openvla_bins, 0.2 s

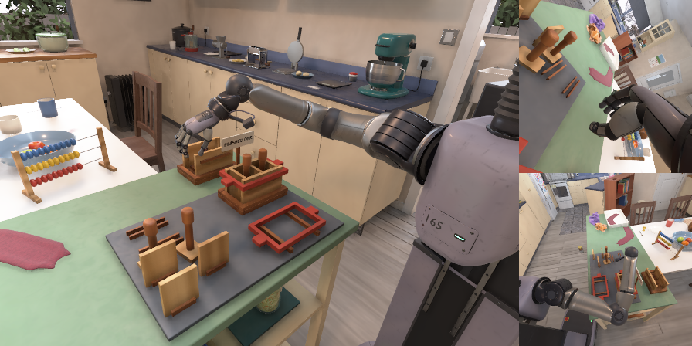R -171 -53 773, -27 81 52, -82 9 -56, 27, tips 13 19 104, 18 60 105, 3 59 105, -11 60 102. Base. Camera 514, 5 -87 -48

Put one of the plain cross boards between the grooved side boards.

130 138 111 142 104 119 87 128 128 128 128 128 128 128 128 128 128 128 128 128 128 128
